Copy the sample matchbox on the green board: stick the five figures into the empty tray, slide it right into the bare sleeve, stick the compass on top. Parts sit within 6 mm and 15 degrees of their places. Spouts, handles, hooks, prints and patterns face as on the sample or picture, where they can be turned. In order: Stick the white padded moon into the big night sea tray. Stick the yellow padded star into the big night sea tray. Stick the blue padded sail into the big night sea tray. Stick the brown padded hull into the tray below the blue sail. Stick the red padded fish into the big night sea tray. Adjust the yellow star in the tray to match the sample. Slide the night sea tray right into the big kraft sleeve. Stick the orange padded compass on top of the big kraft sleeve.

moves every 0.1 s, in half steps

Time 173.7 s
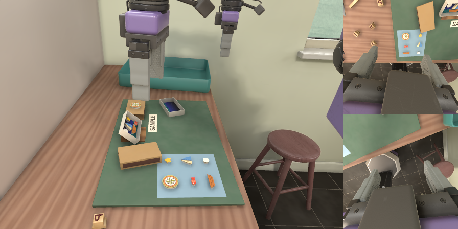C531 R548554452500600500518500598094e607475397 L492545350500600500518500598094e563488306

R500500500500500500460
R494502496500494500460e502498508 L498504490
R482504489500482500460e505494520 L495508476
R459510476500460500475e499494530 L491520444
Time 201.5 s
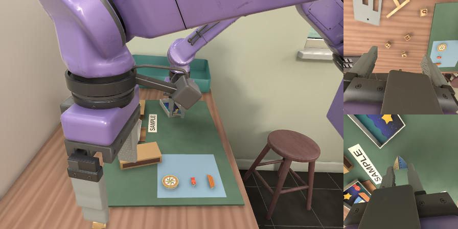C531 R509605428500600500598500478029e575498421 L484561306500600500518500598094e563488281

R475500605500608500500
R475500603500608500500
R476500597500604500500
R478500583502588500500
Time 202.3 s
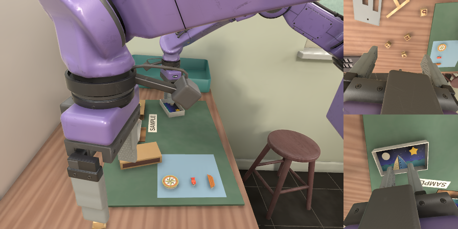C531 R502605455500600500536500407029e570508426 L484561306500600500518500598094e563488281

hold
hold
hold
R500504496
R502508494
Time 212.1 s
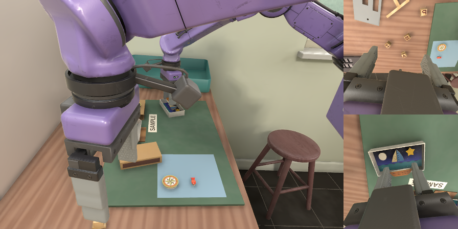C531 R503605453501600500537499407045e570508426 L484561306500600500518500598094e563488281

R498498508502506502500
hold
hold
R500500500500500500500
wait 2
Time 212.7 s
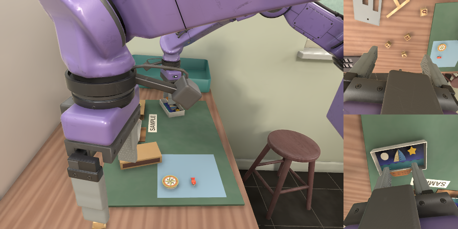C531 R502605454500600500536500407045e570508426 L484561306500600500518500598094e563488281

R500506500
R500510500
R500522500
R500528500
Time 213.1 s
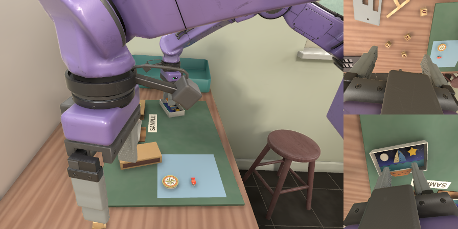C531 R502606454500600500536500407045e569509426 L484561306500600500518500598094e563488281

R500536500
R500536500
R500530500
R500520500
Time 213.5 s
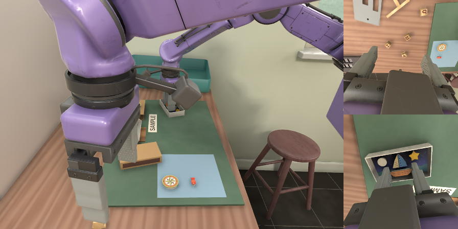C531 R502612454500600500536500407045e568512426 L484561306500600500518500598094e563488281

hold
R500502500500500500503
hold
hold
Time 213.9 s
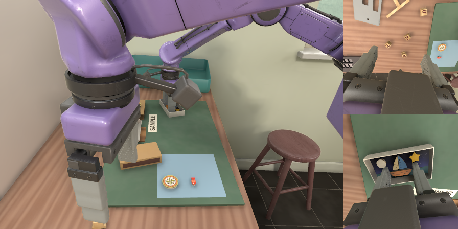C531 R502614454500600500536500407048e567513427 L484561306500600500518500598094e563488281

R500494500
R500486500
R500480498
R502480496498500498500
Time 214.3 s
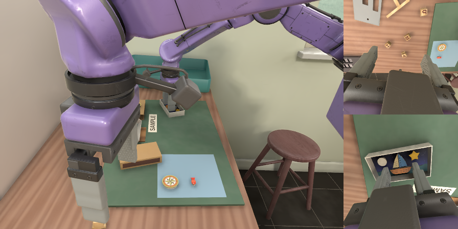C531 R502611454500600500536500407048e568512426 L484561306500600500518500598094e563488281

R510488492494500490500
R517494489491500482472
R523500485489500473500
R523500483489500473500
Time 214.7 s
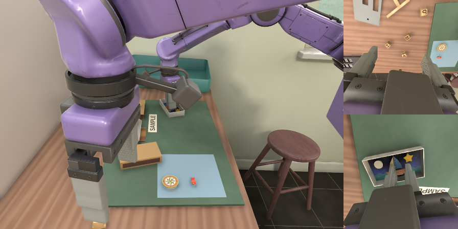C531 R505610452511599495535491407020e567514428 L484561306500600500518500598094e563488281

R517502487493500480500
R510506492494500490500
R504510496
R502512500
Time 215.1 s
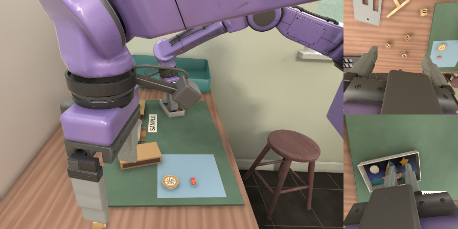C531 R507611451518598492535486407020e566517429 L484561306500600500518500598094e563488281

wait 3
R500508500
hold
hold
R500500500
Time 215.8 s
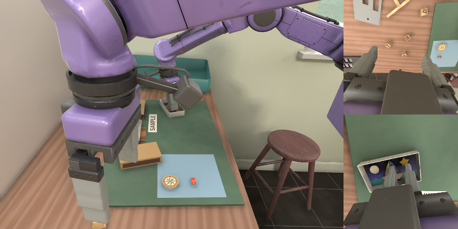C531 R507611451518598492535486407020e566518429 L485561306500600500518500598094e563488281

R500490498
R500474496
R501462488500496500500
R506462462500486504500
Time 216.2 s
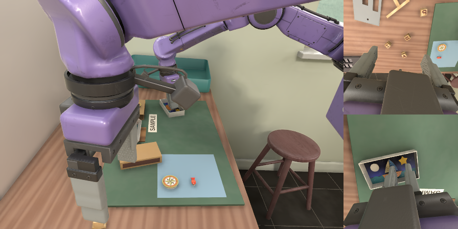C531 R507608450518598492535486407020e567515428 L484562306500600500518500598094e563488281

R511474432498474506500
R515488395496460508500
R518496369496448510504
R521500351495442512500
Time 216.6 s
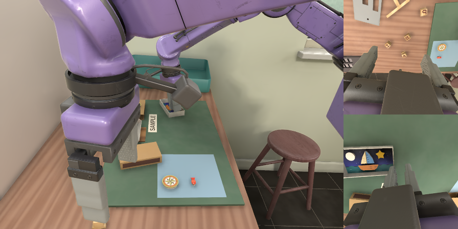C531 R509605434515599494555486417024e570506419 L484561306500600500518500598094e563488281

R523500347495440512500e525454433
R525500347495440512500e525462437
R525500347498440510500e524470449
R525500347498440510500e520478461
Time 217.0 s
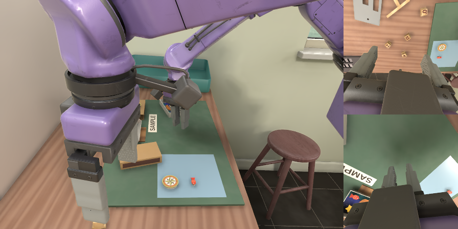C531 R513605407509599496582490444024e574498408 L484561306500600500518500598094e563488281

R523500345498440510500e513486473
R521498345498440510500e507494476
R521498347500440510500e501502478
R521498357502444510500e497510478
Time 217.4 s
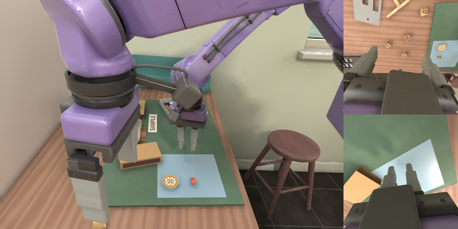C531 R517605379504600499597496478024e576497402 L484561306500600500518500598094e563488281

R520500369502450508500e493516476
R515500401500462506500e493516482
R509500434500474504500e490514494
R503500468500486502500
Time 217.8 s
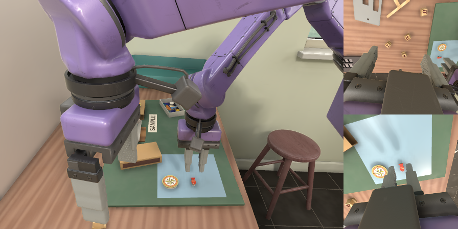C531 R520605360500600500600500504024e575499399 L484561306500600500518500598094e563488281

hold
hold
hold
hold
R500506500
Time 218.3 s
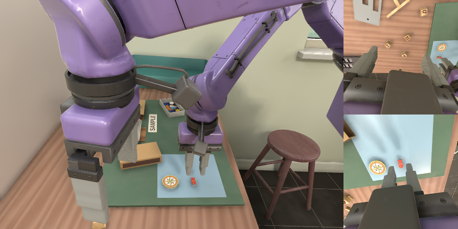C531 R520605358500600500600500506024e574500399 L484561306500600500518500598094e563488281

R500516500
R500532500
R500542500e484526503
R500542500e482528509
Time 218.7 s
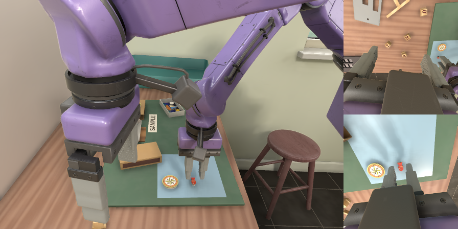C531 R520609358500600500600500506024e573503398 L484561306500600500518500598094e563488281

R500536502e483526511
R500522502
R500510500500500500486
hold
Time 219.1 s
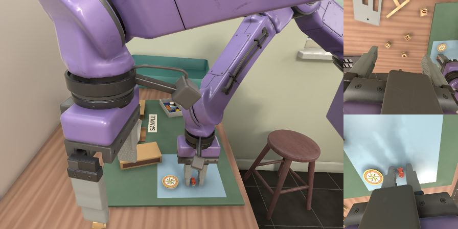C531 R520614358500600500600500506012e571506400 L484562306500600500518500598094e563488281

hold
hold
hold
R500490500
R500478502
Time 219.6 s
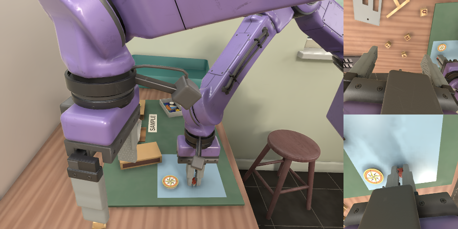C531 R520613358500600500600500506012e571506399 L484562306500600500518500598094e563488281

R500462506500494500500
R499452514500484500500
R494456534500462500500
R491470556500438500500
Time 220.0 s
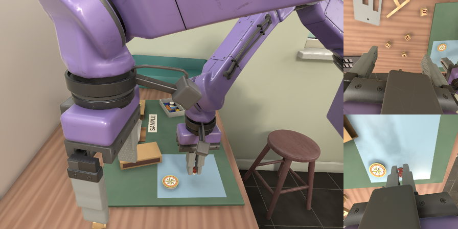C531 R519606362500600500598500520012e573502403 L485561306500600500518500598094e563488281

R489486576500416500500e492502590
R486496589500400500500
R484500595500392500500
R484500597500388500500
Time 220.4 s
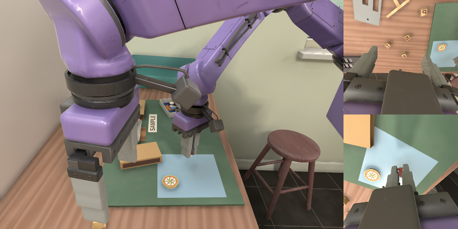C531 R517605377500600500569501573012e571503420 L484561306500600500518500598094e563488281

R486500595502388500500e503532602
R486500595502388500500e507538600
R484500597502390500500e512542595
R483500599500390500500e518542587
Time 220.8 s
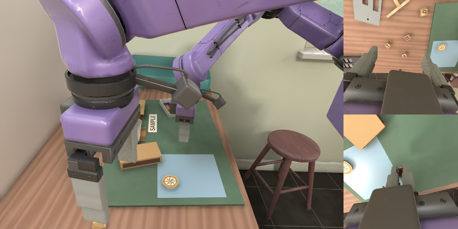C531 R514605394500600500507500600012e573509438 L484562306500600500518500598094e563488281

R484500597500388500500e520544581
R486500595502388500500e523544575
R486500595502388500500e523544567
R485500597502388500500e527542561
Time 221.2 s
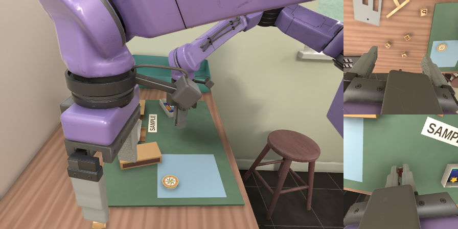C531 R511605411500600500442500582012e577517452 L484561306500600500518500598094e563488281

R484500597502388500500e526542553
R484500597502388500500e526540547
R484500597500388500500e526540543
R486500595500390500500e524536537
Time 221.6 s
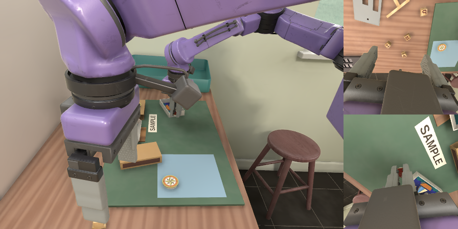C531 R508605429500600499403501526012e581524461 L484561306500600500518500598094e563488281

R486500591500394500500e523534531
R486500583502404502500e519530525
R489500564502424500500
R494500542502448500500
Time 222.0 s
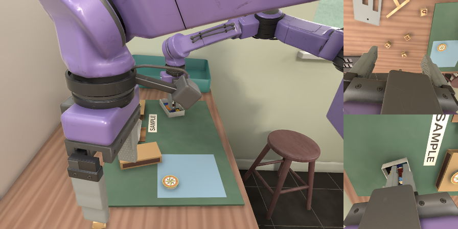C531 R506605443501600500404501472012e584530465 L484561306500600500518500598094e563488281

R497500522500472500500
hold
hold
hold
R502504498
